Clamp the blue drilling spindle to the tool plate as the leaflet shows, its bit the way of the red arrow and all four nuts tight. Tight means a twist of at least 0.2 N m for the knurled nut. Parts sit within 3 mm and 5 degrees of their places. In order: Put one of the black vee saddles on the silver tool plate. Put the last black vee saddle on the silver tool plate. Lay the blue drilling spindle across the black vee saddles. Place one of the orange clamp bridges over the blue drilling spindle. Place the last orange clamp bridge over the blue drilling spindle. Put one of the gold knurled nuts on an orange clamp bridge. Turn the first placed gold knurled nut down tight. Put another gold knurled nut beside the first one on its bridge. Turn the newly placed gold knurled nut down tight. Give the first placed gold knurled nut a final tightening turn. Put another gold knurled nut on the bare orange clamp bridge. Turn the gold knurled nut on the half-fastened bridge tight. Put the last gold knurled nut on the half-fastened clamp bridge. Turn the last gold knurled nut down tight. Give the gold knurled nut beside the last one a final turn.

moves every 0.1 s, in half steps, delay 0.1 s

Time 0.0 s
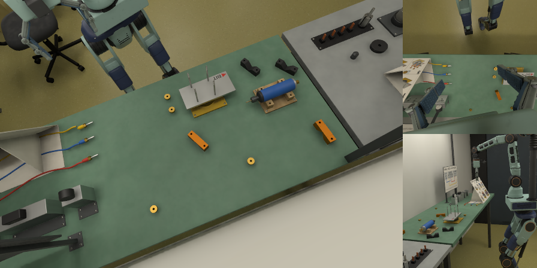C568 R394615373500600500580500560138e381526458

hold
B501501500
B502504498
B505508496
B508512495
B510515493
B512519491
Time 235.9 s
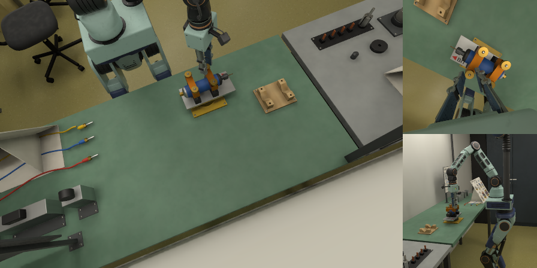C568 R487657380500600501459501409025e413540382

hold
hold
R500500500500508500500
R500500500500546500500
R500500500499588502500
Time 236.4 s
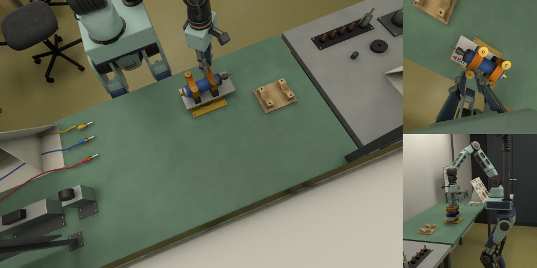C568 R487657380500600501457501410024e413540383

R500500500499608502500
R498500499499612502500
R498500499499612502500
R498500499499612502500
R498500499499612502500
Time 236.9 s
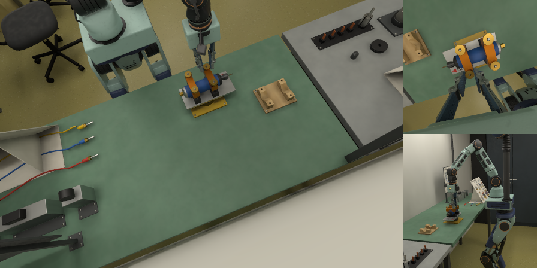C568 R487658380500600501402501481024e416537391

R498500499499610504500
R498500499499610504500
R498500499501612504500
R498500499501612503500
R498500499501612503500
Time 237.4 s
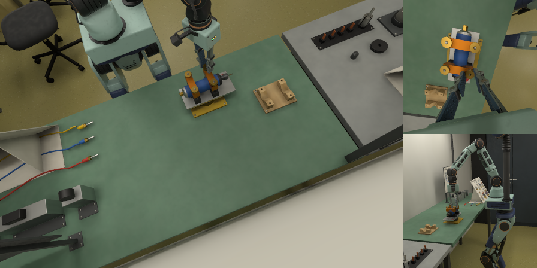C568 R487658380500600501435500576024e419535398

R498500499499612502500
R498500499501610503500
R498500499501612503500
R498500499499614502500
R498500499499610502500
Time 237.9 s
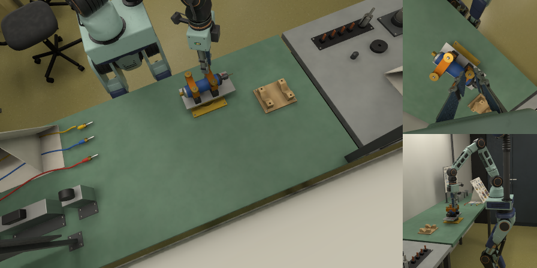C568 R487658380500600501534499594024e421534403

R498500499499610502500
R498500499499612502500
R498500499499612502500
R498500499501612504500
R500500500501614504500
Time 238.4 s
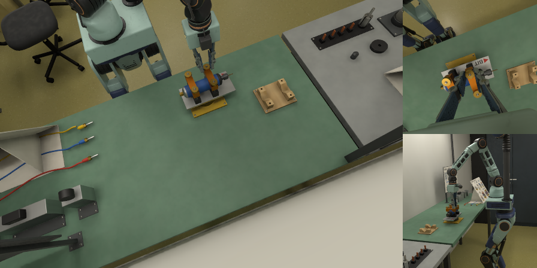C568 R487658380501600501598499519024e423534407

R500500500499612504500
R500500500499610502500
R500500500499610502500
R500500500499612502500
R500500500499612502500
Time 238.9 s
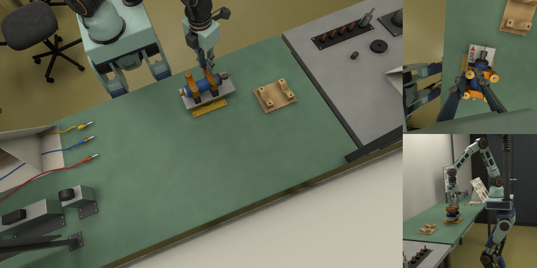C568 R487658380500600501565501424024e425534411

R500500500499612502500
R500500500499612502500
R500500500499602502500
R500500500499564502500
R500500500499524502500
